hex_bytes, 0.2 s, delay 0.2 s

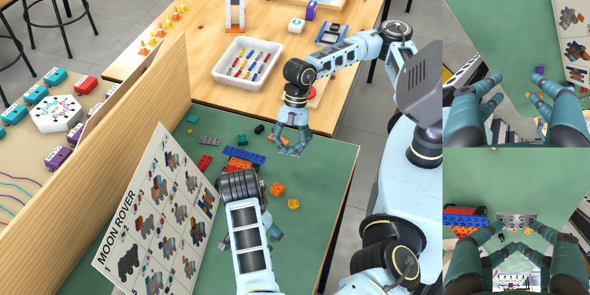R 162 961 954, -9 94 -32, 95 -1 -31, 42, tips 19 -29 131, 19 30 132, -19 6 125, -19 -5 125. L 53 879 604, 17 97 19, -74 0 67, 43, tips 19 30 131, 19 -29 131, -19 -30 131, -19 30 131. Base. Camera 1973, -2 71 71, 100 3 0

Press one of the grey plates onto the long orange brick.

7EE7F07FA80B80181AC058008008008008008008008008008008008008008008008008008009C5800800800800800800800800800800800800800800800
